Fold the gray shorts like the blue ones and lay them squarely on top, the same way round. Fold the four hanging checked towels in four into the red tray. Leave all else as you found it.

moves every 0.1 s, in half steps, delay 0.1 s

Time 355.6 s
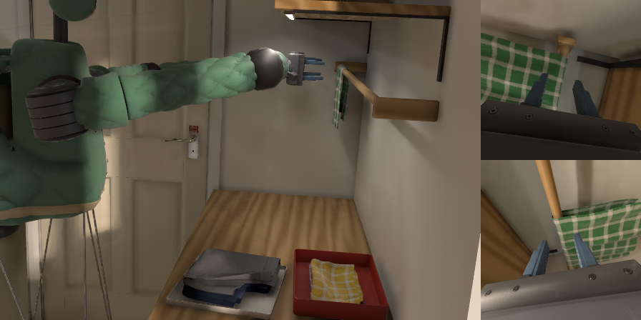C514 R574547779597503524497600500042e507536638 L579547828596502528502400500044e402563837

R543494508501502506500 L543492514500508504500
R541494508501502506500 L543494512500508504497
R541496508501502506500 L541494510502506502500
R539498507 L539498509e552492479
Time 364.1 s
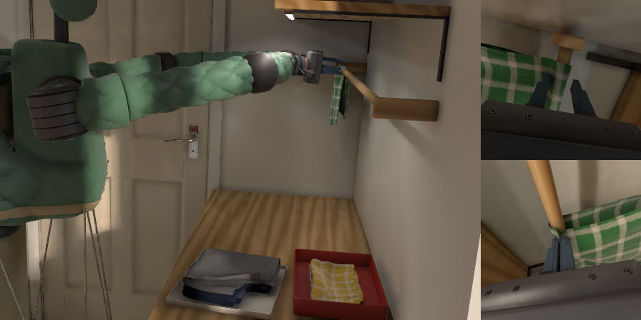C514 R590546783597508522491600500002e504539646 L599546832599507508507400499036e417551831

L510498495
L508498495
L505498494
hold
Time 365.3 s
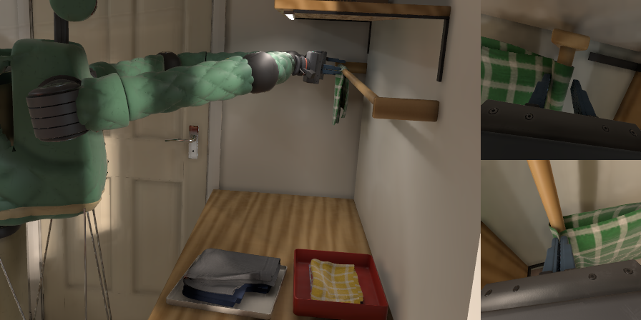C514 R590546783597508522491600500002e504539646 L602547832599507508507400499036e420550830

hold
hold
hold
hold
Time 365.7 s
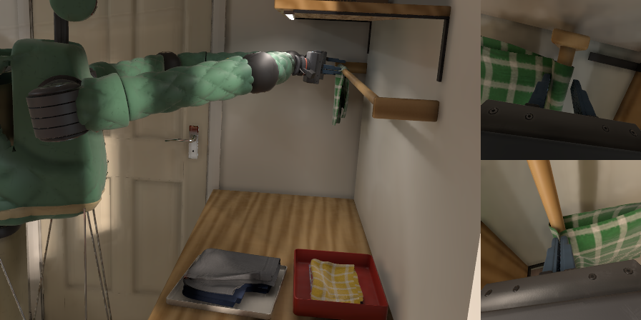C514 R589546783597508522491600500002e504539646 L602547832599507508507400499036e420550830

hold
hold
hold
hold
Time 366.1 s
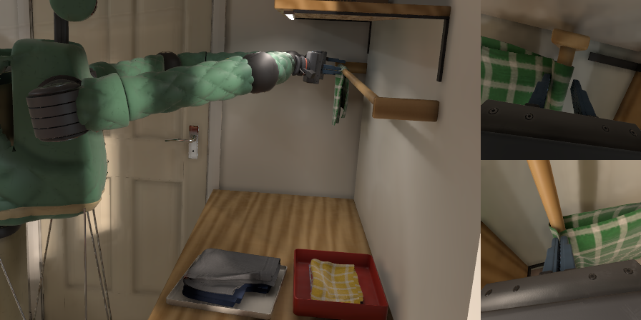C514 R590546783597508522491600500002e504539646 L602547832599507508507400499036e420550830

hold
hold
hold
L494498495
L489500493
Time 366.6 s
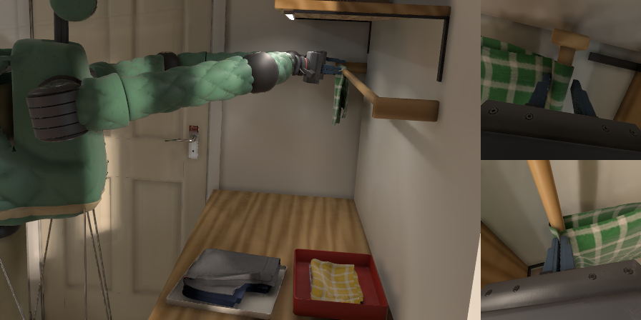C514 R589546783597508522491600500002e504539646 L602547832599507508507400499036e420550830

L486500495
L484500495500500500497
L482498496
L484498495500500500496
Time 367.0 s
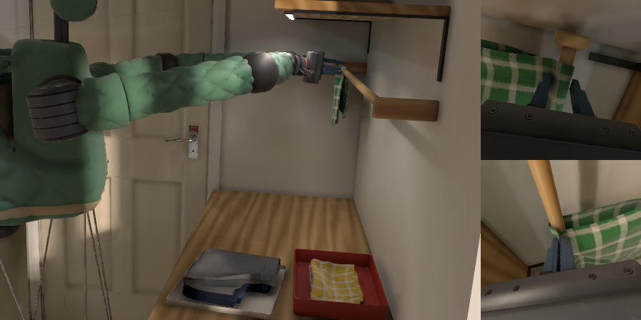C514 R589546783597508522491600500002e504539646 L600547832599507508507400499033e417551831

L488500497
L492502497
L496502496
L495502494
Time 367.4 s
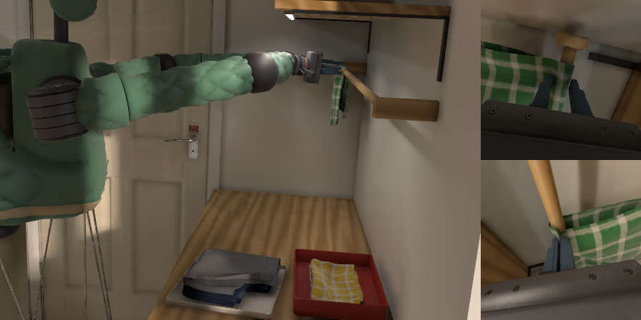C514 R589546783597508522491600500002e504539646 L598548832599507508507400499029e415552832

hold
L498500496
L502500496500500500500
L504500496
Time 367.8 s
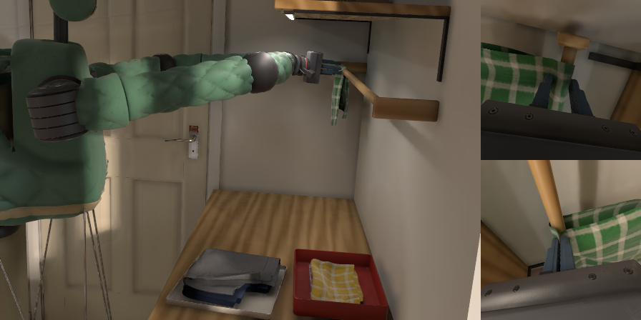C514 R589546783597508522491600500002e504539646 L598548832599507508507400499029e415553832

L506500495
L508502495
L508502495
L507502493
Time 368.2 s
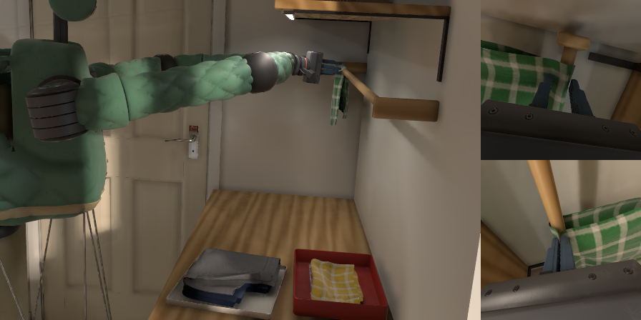C514 R589546783597508522491600500002e504539646 L599548832599506508506400499030e417553831

L507502493
L507502493
L508502495
L505502494
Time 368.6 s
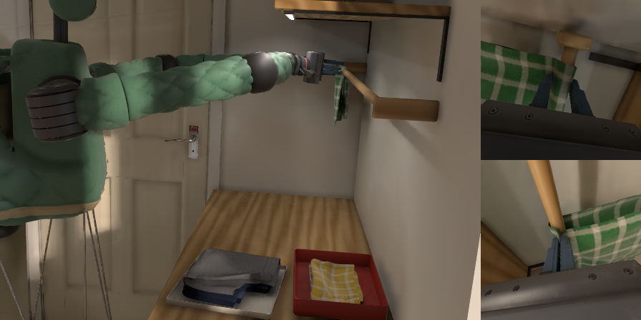C514 R590546783597508522491600500002e504539647 L601548832599506508506400499030e418553831

L505502494
L505502494
L507502493
L507502493
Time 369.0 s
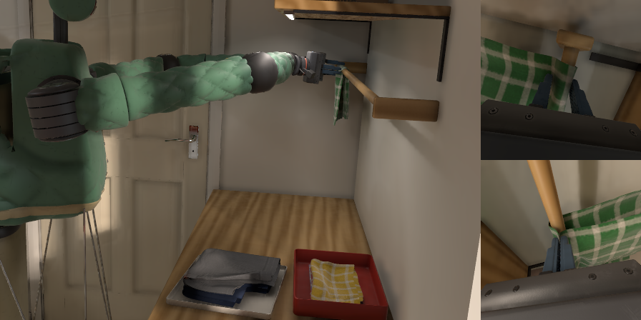C514 R589546783597508522491600500002e504539647 L602548832599506508506400499030e419553830

L507502493
L507502493
hold
hold
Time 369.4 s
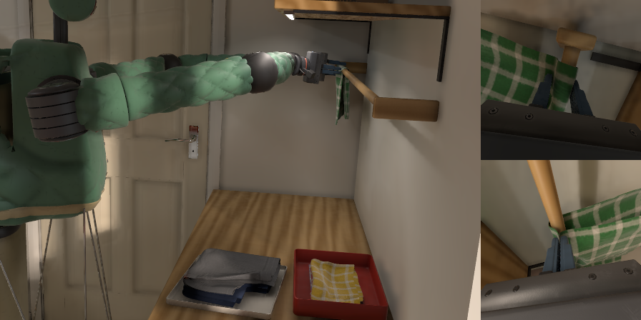C514 R589546783597508522491600500002e504539647 L604548831599506508506400499030e421553829

hold
hold
hold
hold
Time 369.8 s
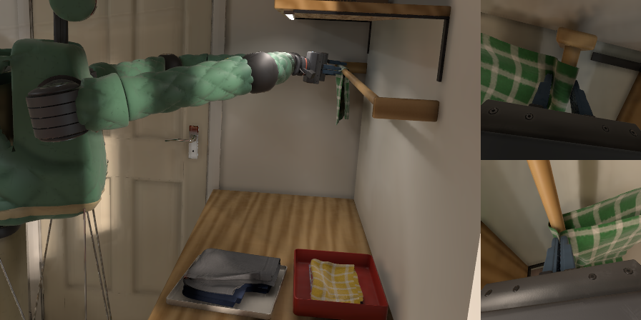C514 R589546783597508522491600500002e504539646 L604548831599506508506400499030e421552829

hold
hold
hold
hold
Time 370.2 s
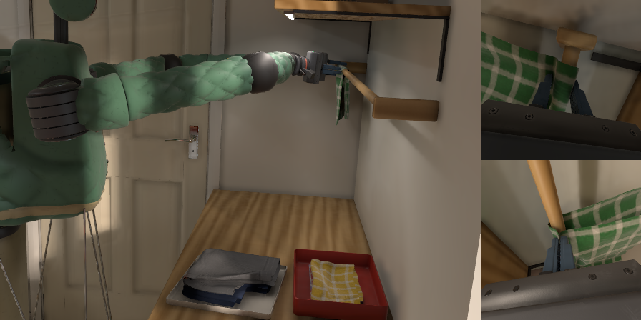C514 R589546783597508522491600500002e504539646 L604548831599506508507400499030e421552829

hold
L496502496500500500503
L494504497
L492504497
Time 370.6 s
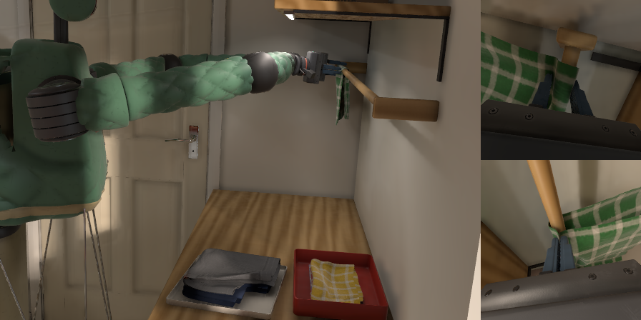C514 R590546783597508522491600500002e504539646 L604548831599506508506400499032e421553829

L492500497
L490500497
L490500497
L490500497
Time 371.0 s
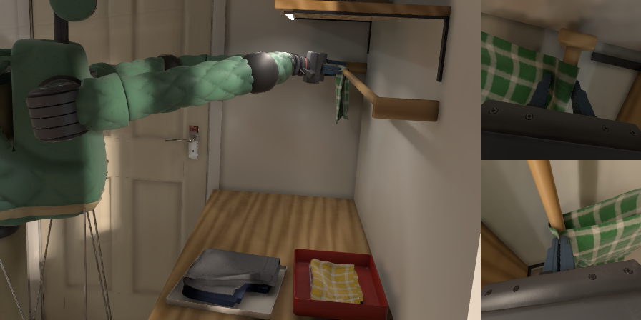C514 R590546783597508522491600500002e504539646 L603548831599506508506400499034e420553830

L490500497
L492500497
L492500497
L492500497
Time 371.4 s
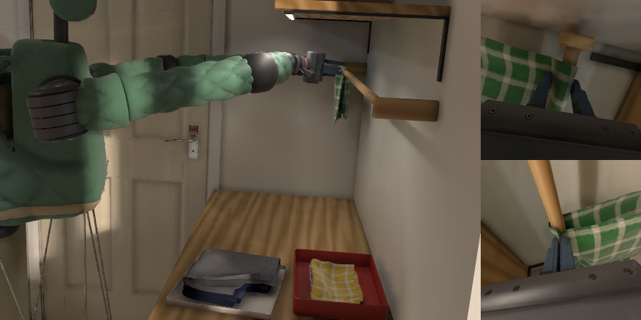C514 R589546783597508522491600500002e504539646 L601548832599506508506400499034e419553830

L492500495
L494500495
hold
hold
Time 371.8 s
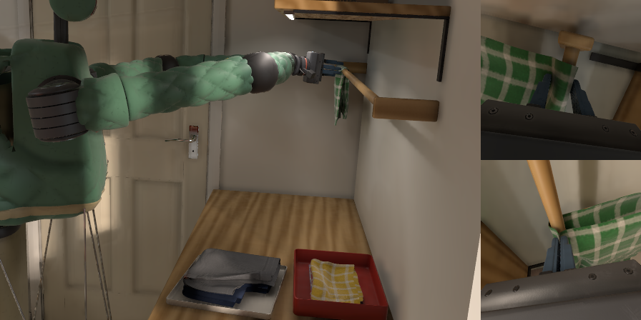C514 R589546783597508522491600500002e504539646 L600548832599506508506400499034e418554831

hold
hold
hold
hold
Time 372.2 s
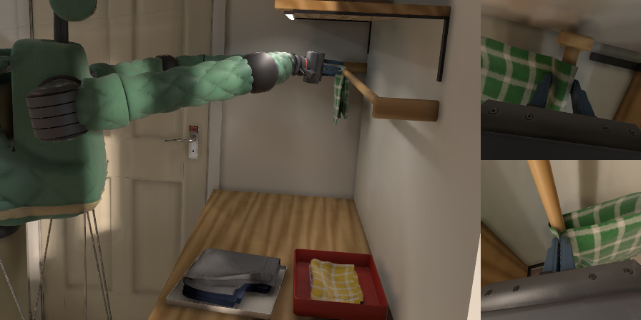C514 R589546783597508522491600500002e504539646 L600548832599506508506400499034e418554831

hold
L496502496500500502503
L494504497500500502507
L494506497
L494508497500500500510
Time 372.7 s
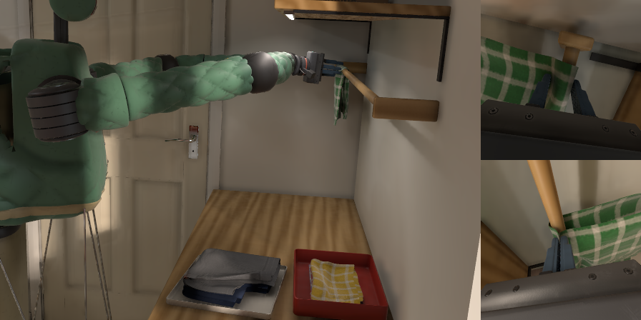C514 R589546783597508522491600500002e504539646 L600549832599507508507400499041e418553831

L494502495500500500500
L494500495500500500504
L494502495
L492502495500500500503
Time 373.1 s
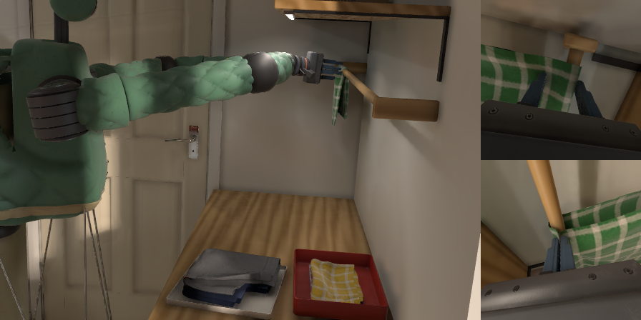C514 R589546783597508522491600500002e504539646 L599550832599506508507400499050e417555831

L492502495
L492500497500500500497
hold
L494500499500500502495
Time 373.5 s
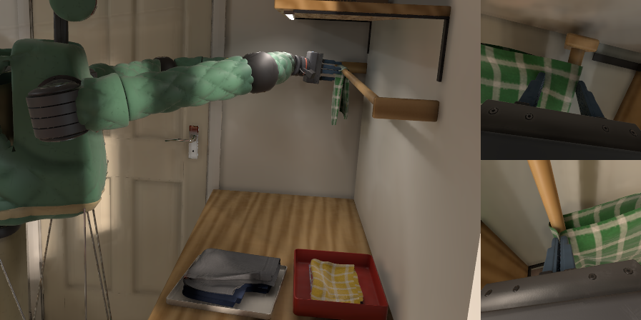C514 R589546783597508522491600500002e504539646 L598551832599506508506400499052e416556832

L496500496500500502500
L496500496500500502495
L498498496
L500498496500500502494
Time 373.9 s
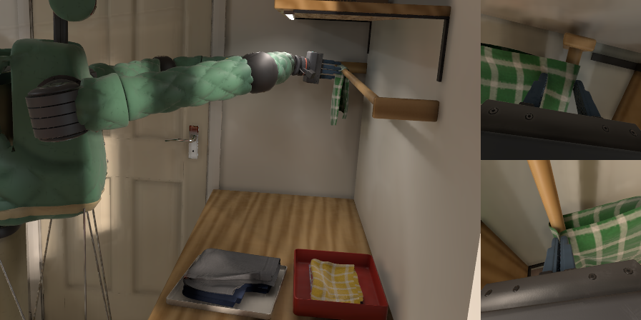C514 R589546783597508522491600500002e504539647 L598550832599506508506400499045e416555832

L500498496
L500500496500500502495
L500498498
L500500498500500502496
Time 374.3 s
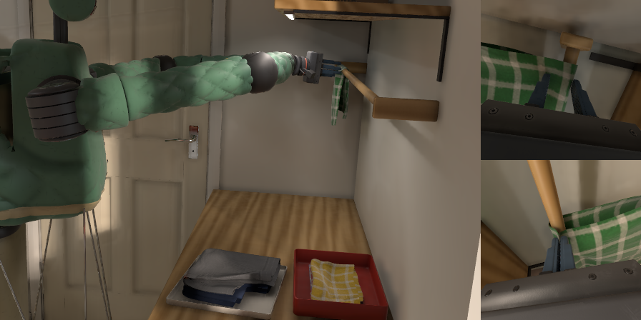C514 R589546783597508522491600500002e504539647 L598549832599506508506400500037e416554832

L500498496
L500500496
L502500496
L504500496
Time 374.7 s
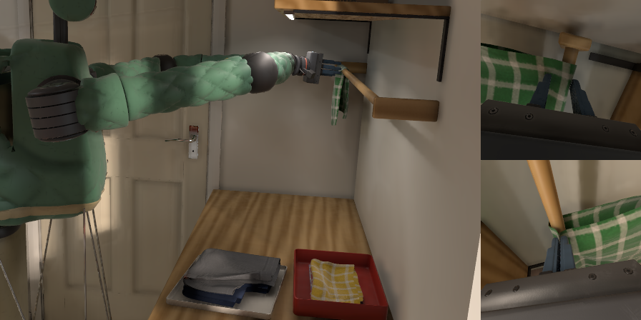C514 R589546783597508522491600500002e504539647 L598548832599506508506400500034e416554832

L503500494
L503500494
L503500494
L504500496500500500504
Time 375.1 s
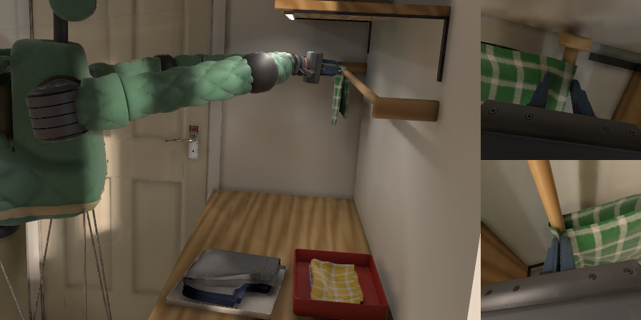C514 R589546783597508522491600500002e504539646 L599548832599506508507400500034e416553831

L504498496
L501496494500500502509
L501490494
L501488494
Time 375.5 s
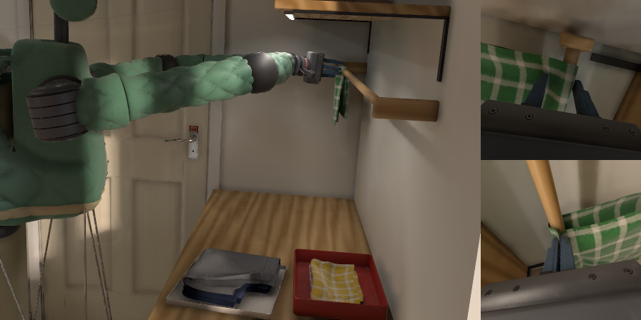C514 R590547783597508522491600500002e504539646 L600548832599507508507400500043e417553831

L501494494
L501496494
L501498494
hold
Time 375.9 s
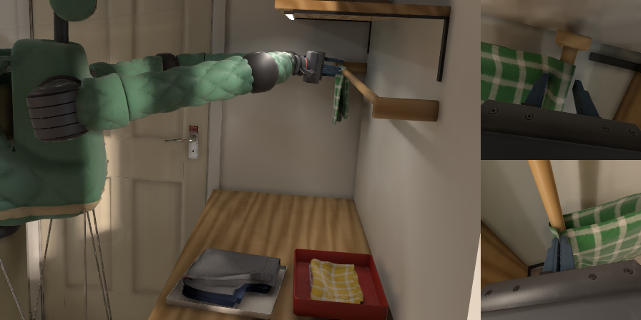C514 R589546783597508522491600500002e504539646 L601547832599507508507400500043e418552830

hold
hold
hold
hold
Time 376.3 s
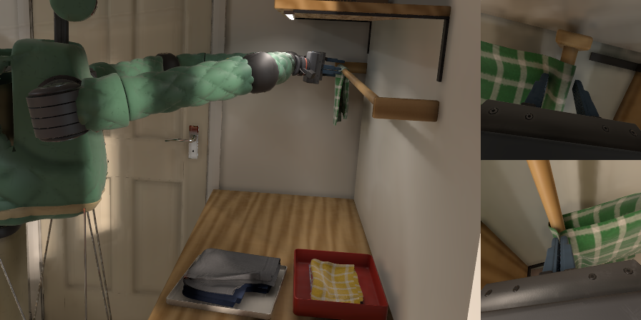C514 R589546783597508522491600500002e504539646 L601548832599507508507400500043e418552830

hold
L498498496
hold
L498496496500500500494
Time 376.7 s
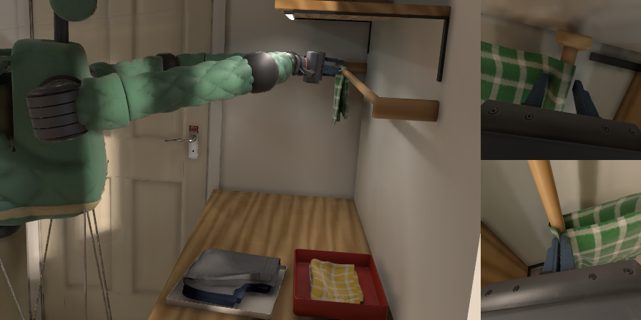C514 R590546783597508522491600500002e504539646 L601548832599507508507400500043e418552830

L499494494
L499494494502500500483
hold
hold
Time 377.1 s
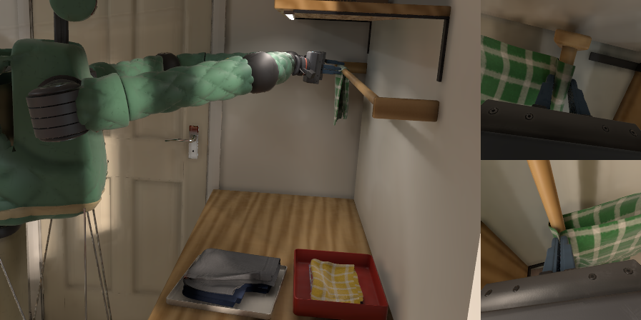C514 R589546783597508522491600500002e504539646 L601547832599507508507400499024e419551830

hold
L498498496
L496498496
L494498497
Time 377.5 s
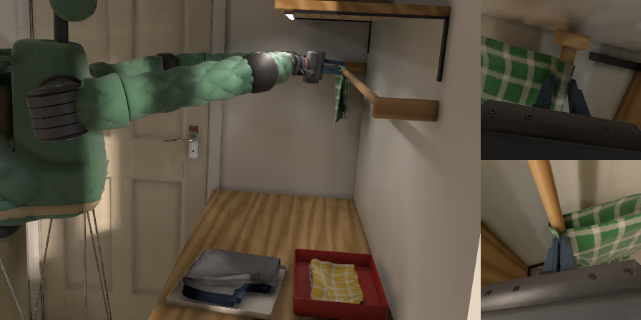C514 R589546783597508522491600500002e504539646 L601547832599507508507400499024e419551830

L492498497
L492498497
L490496497
L488496497500500500490
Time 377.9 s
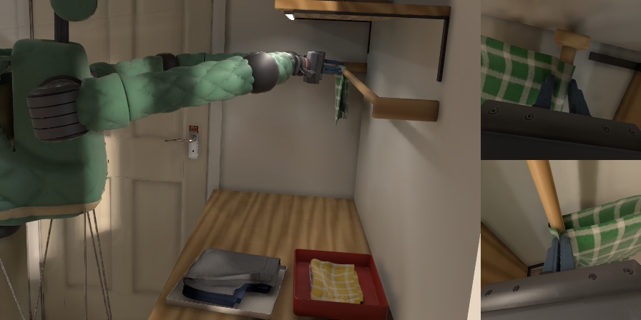C514 R590547783597508522491600500002e504539646 L601547832599507508507400499024e418552830

L486496497
hold
L486496497
L484496497
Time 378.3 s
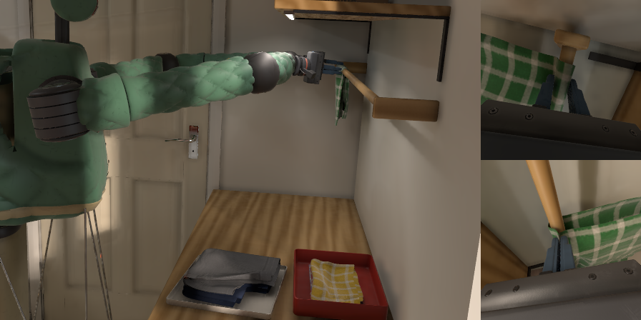C514 R590547783597508522491600500002e504539646 L600547832599507508507400499024e417552831

L484496497
L482496498
L480496498
L478496498
